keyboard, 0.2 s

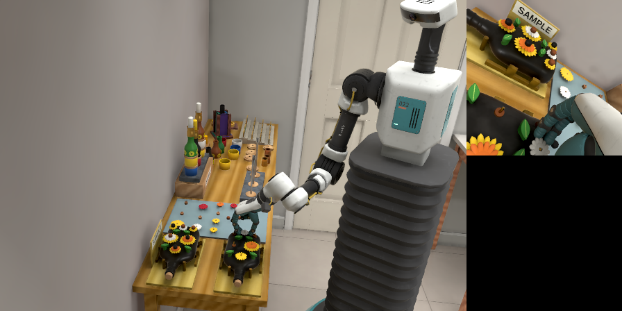R 74 898 1223, 0 100 0, -95 0 32, 23, tips 15 28 124, 24 66 125, 6 66 125, -10 43 56, -22 42 51. Base. Camera 977, 2 45 89, 100 -4 0

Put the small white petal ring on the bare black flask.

> f1 x15
